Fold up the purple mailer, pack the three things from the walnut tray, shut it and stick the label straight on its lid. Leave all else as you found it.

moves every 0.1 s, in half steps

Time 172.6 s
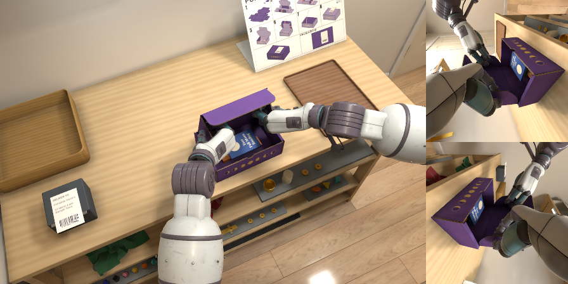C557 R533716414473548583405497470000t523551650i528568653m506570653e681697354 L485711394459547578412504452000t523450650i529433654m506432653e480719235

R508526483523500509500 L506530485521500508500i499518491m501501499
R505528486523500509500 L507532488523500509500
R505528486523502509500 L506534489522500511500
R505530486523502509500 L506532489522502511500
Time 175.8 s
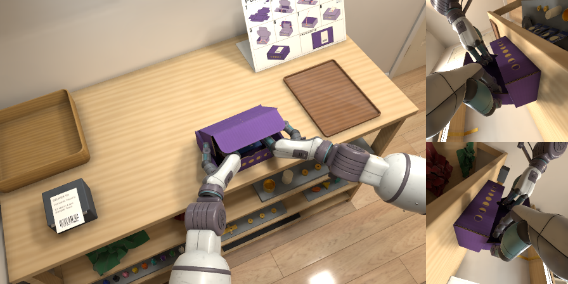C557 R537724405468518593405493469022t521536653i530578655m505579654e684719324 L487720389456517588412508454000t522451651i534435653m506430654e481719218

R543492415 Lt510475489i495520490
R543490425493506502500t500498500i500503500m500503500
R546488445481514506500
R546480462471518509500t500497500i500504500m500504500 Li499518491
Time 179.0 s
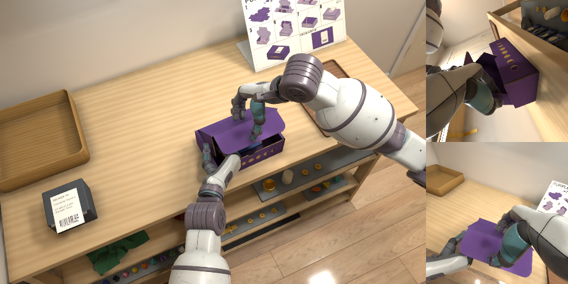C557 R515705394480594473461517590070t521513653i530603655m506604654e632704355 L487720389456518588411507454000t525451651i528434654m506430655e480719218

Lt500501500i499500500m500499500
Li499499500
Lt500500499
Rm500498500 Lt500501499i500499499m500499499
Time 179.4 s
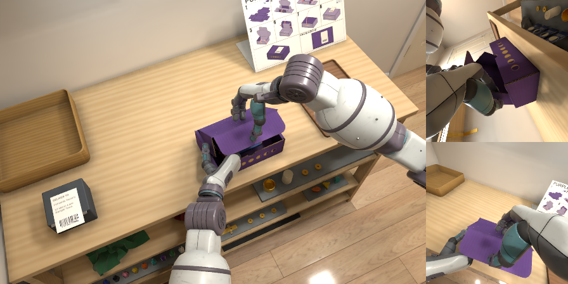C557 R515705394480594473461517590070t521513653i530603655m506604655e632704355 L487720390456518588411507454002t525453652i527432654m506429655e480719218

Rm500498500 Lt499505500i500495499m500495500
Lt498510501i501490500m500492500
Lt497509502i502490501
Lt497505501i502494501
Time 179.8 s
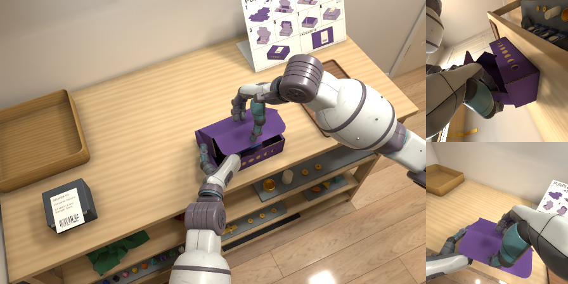C557 R515705394480594473461517590069t521513653i530603655m506603655e632704355 L487720390456518588412507454018t524461652i528423654m506422655e481719218

L507500488m500499500
L521500465t499500500e525510466
L529500447e535514449
L534498441e536512442
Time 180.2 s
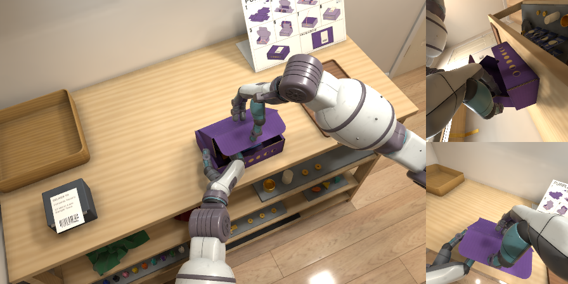C557 R515706394480594473461518590069t521513653i530603655m506602655e632704355 L491720384456518588411507454021t522463653i529421654m506421655e484721212

L533500442e533508442
Rm500499499 L532500444e532504444
L514490434492500497500e519494437
L480472416478500489500e490474433
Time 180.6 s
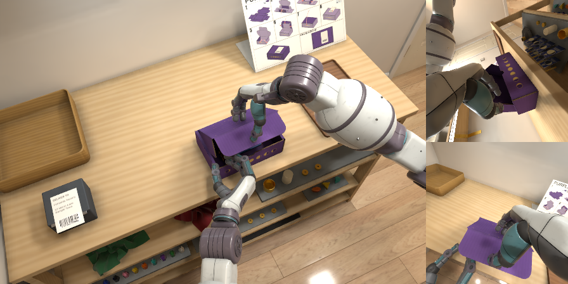C557 R515706394480594473460518590069t521513653i530603655m506602654e632704355 L496720371456520588412507454021t522463653i529421654m506421655e490721200

L439458415468500483500e445448444
Rm499500500 L400458436463502483500e401424469
L386466483463502483500e391428519
L391474533463500483500e408454576
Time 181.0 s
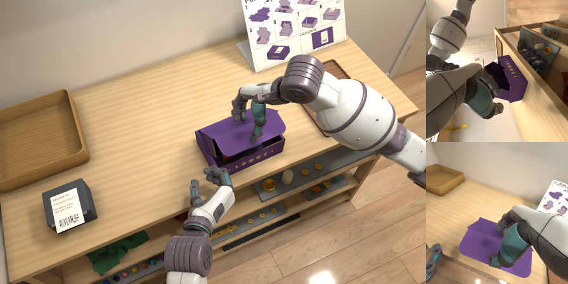C557 R515705394480594473460517590069t521513653i530603655m505603654e632704355 L480713357461544580412506454021t522463653i529421654m506421655e474708194

Rm500500501 L409480569463500483500e451498626
L432484589466500485500e494534660
L450486595468500486500e520544677
L454488598470500487500e518526680
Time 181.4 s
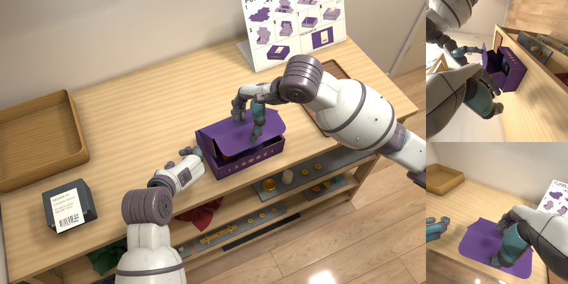C557 R515706394480594473460518590069t521513653i530603655m505603655e632704355 L465711373468566567412504453021t522463653i529421654m506421655e470712223

Rm500499500 L452486601470500487500e511500680
L455492604468500486500e494470670
L462494609468500486500e482446661
Rm501499500 L468496611466500485500e482430656
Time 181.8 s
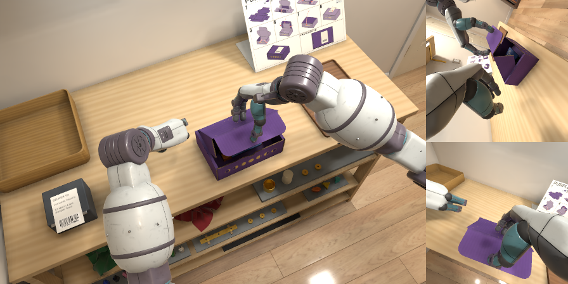C557 R515706394480594473460517590069t521513653i530603655m505603655e632704355 L456710394476582552412503453021t522463653i529421654m506421655e470707258

L511510603465500484500
L556522592464500485500
L593534579464500485500
L604534572464500485500
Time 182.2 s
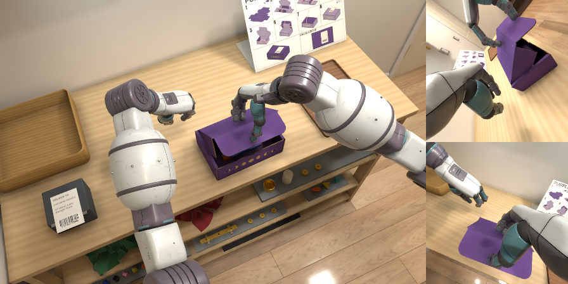C557 R515706394480594473460518590069t521513653i530603655m506603655e632704355 L463713411485594531411502454021t522463653i529421654m506421655e473696287

L607538567462500484500
L601538562465500484500
Rm499499499 L571542535478500489500
L533546502491500496500
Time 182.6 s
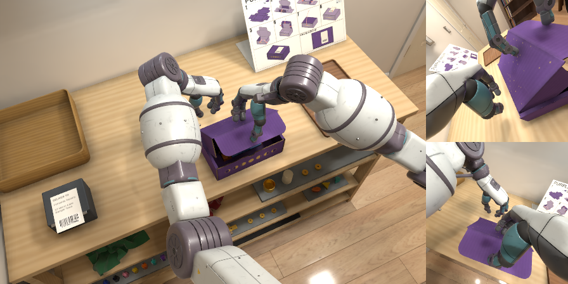C557 R515706394480594473460518590069t521513653i530603655m506603655e632704355 L486723424497600505411500454021t522463653i529421654m506421655e484688306

L509552482
L504548481
L504532488
L502512497
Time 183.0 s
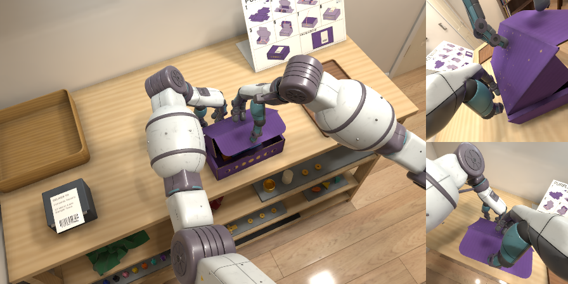C557 R515706394480594473460518590069t521513653i530603655m506603654e632704355 L487732420498600504411500454021t522463653i529421654m506421655e485693303

hold
Rm500499501
R500502500
R503512502506498502500
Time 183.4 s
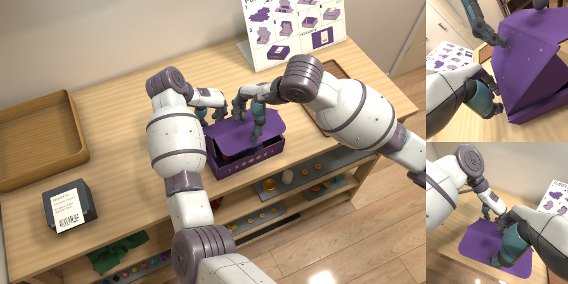C557 R515706394480594473460517590069t521513653i530603655m506603654e632704355 L487732420498600505411500454021t522463653i529421654m506421655e485693303

R507524508514496505500
R505530506525496503500
R498528506534498498500
R491528506539500491500 Li501500501
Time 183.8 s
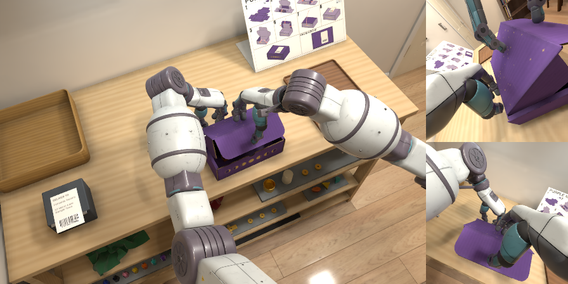C557 R516710396480597488458503591069t522513653i530603655m506602655e638707353 L487732420498600504411500454021t522463653i529421654m506421655e485693302

R486530509538500486500
R484540515530502480500m500501500
R483544522520502480500
R488532519512502487500
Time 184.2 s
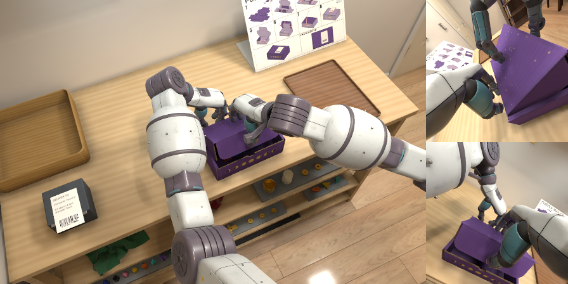C557 R514717399492599508458489590072t521510653i530603655m506603655e635706354 L487732420498600505411500454022t522463653i530421655m506421655e485693303

Li500501499
Rt500504501
Rt500505501 Li500501499
R499504502
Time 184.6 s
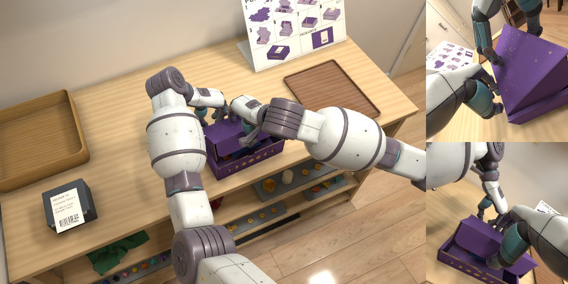C557 R513719401495599511458488590073t521510653i530603655m506603655e634706354 L487732420498600505411500454021t522463653i530422654m506421655e485693303

R500514503503500502500t500506500
R504524501506500502500t500506500e519506494
R508528496509500504500
R510528490509500504500t500504500i500497500m500497500
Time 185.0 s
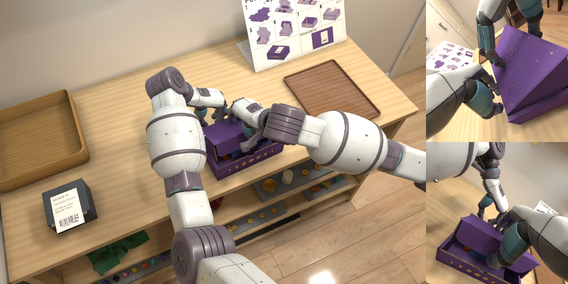C557 R514722401493599515458484589072t521512654i530603655m506604655e637707353 L487732420498600505411500454021t522463653i530422654m506421655e485693303

R509532484i500495500m500495500
R509528484i500495500m500495500
R506520489496500499500
hold
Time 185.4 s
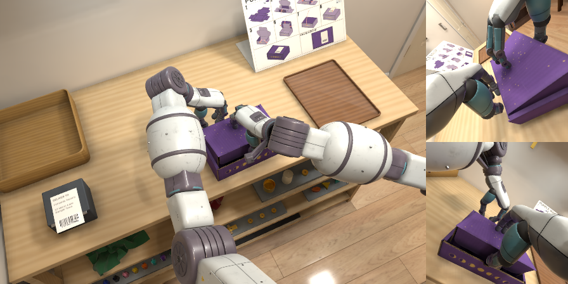C557 R515725398492598518458480588073t521511654i530602655m506607655e640709350 L487732420498600504411500454021t522463653i530422654m506421655e485693302

R502510497 Li500500501
hold
hold
R501508498
R502508497494502498500 Li499500500
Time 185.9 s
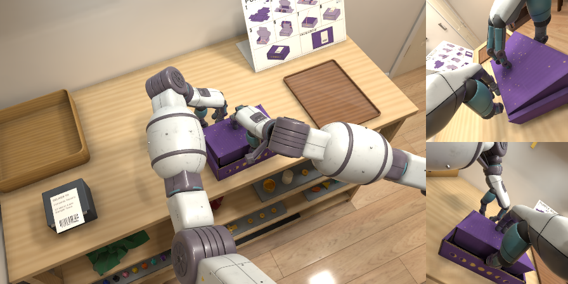C557 R515726398492598518458480588074t521511654i530603655m506608655e640709350 L487732420498600505411500454021t522463653i530421655m506421655e485693302

R508510486485500494500t500504500i500498500m500494500
R512512474476500489500t500501500i500501500m500497500
R508512476474500488500t500497500i500505500m500500499
R501514486476500489500i500506500
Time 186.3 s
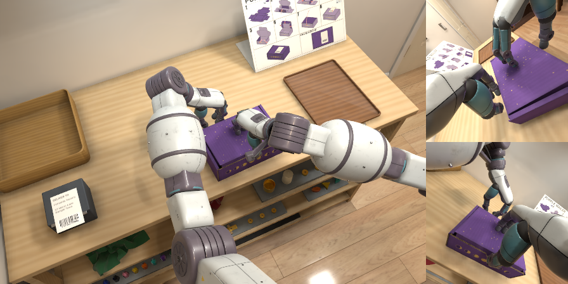C557 R517727394496600509457490590073t521512654i530603655m506608655e638709350 L487732420498600505411500454021t522463653i529421655m506421655e485693302

R496514495478500489500 Li501500500
R494514498480500490500
R496510499485500494500
Rm500499501
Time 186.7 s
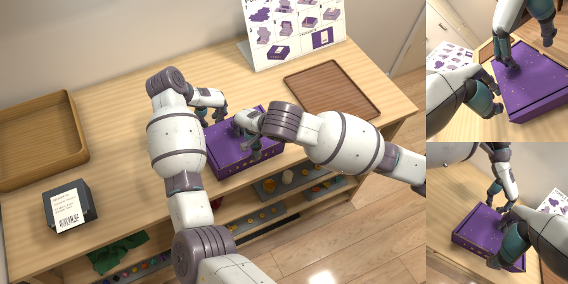C557 R517728393502600495458505590080t521508654i529608654m506610654e634708351 L487732420498600505411500454021t522463653i530421655m506421655e485693303

Rm500498501
R500516497497498498500
R500512497m501497501 L496496502500498500500t500502501i500498500m500499500
R500490497e496490512 L482456507502486497500t500503501i500497500m500498500
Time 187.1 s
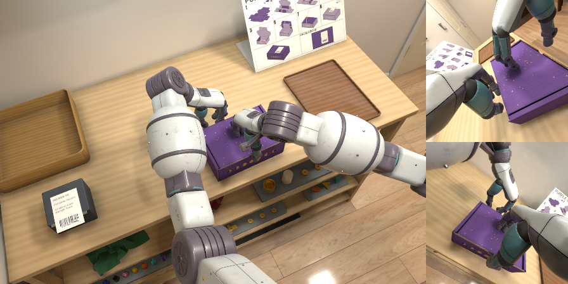C557 R517728393502600496457505590081t521508654i529608654m505610654e634708351 L487732420498600504411500453022t521463653i530421655m506421655e485693302

R500462503494496498500i501498500 L464410511506472492500t500501500i500499499m500499499
R511452528497480500500t500499499i500499500m500500501 L448384503507462490500t500504500i500496500m500496500
R525464553502458501500t500506500i500495500m500499500 L440394483507460488500t500500499i500500499m500499500
R535482571505446504500t500499500i500499500 L433420453505460486500t500503500i500497500m500497500
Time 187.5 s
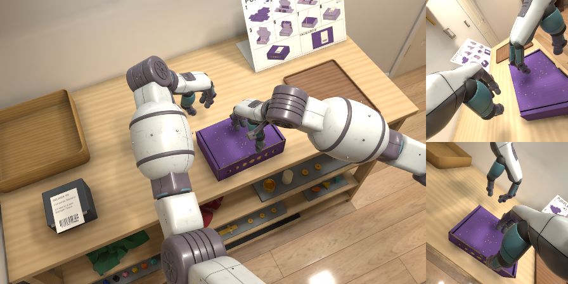C557 R519721398504600495444506583079t521508653i530607655m506608655e637703357 L478711420503600509425508434028t521466653i530418655m506418655e480692299

R536482576505444506500t500502500i500496500m500495499 L424442428504460488500t500503500i500497500m500497500e467534423
R536482576504444508500t500504500i500495500m500495500 L416458412506460489500i500497500e470542410
R532480574504446508500t500504500m500495500 L417466411506464489500t500502500
R523488549504464505500t500504500m500496500 L444480438503476492500
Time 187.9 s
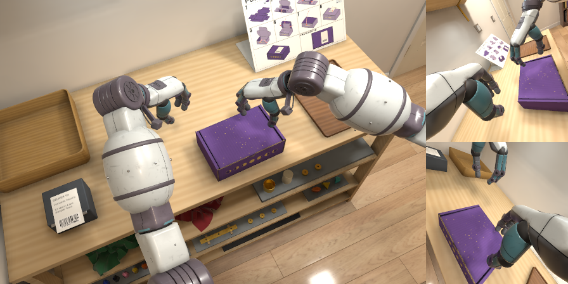C557 R526717413501600499416501555069t521512653i530601655m506602654e650694364 L462700405508599515447516417033t521469653i530415654m505415655e473699282

R509494522500486503500t500502500i500498500m500499500 L479494475
Rt501511499i500492499m500496499 L500504497498498499500
R502502504t500501500i499500500m499500500
Rt500501500i500502500
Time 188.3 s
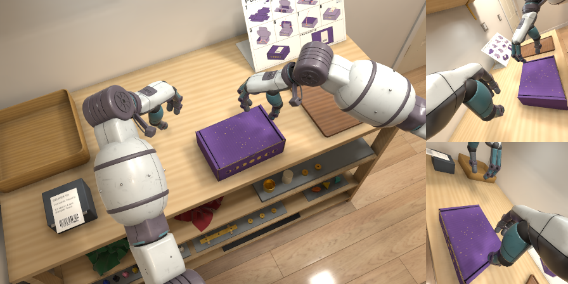C557 R527717416500600499413501549058t522519653i530596654m506599654e651693365 L459699402509598515451518414033t521469653i530415654m505415655e472700279

Rt499497500
hold
Rt500499500
L500504500
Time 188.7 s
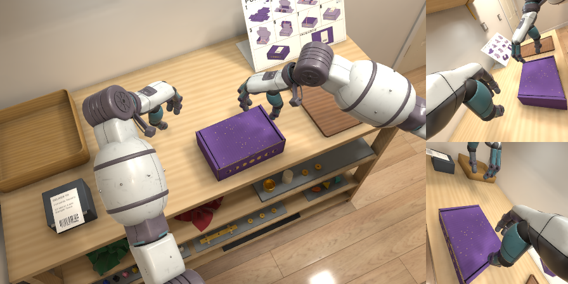C557 R527716416500600499413500549064t521516653i530600654m505600654e651693365 L459699401509598515451518414033t521469653i530415654m505415655e472700279

hold
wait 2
Lt500501501i499498501m500501500
Lt500509502i498488503m500508496
L500500500t500525502i496473502m501523476
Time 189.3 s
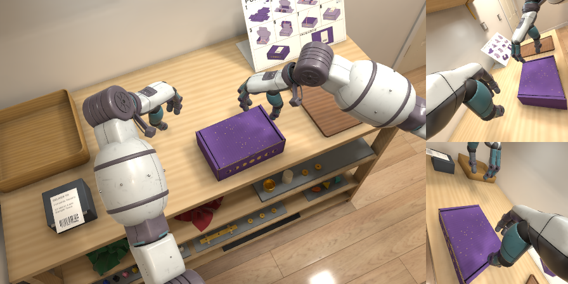C557 R527716416500600499413500549064t521516653i530600654m505600654e651693365 L459700401509598515451518414036t521471654i529412656m505417654e472700279

Lt500535500i493463498m502527456
Lt501535497i494471497m503521448
Lt501523496i496481496m502509467
Lt500512497i498492498m501502482
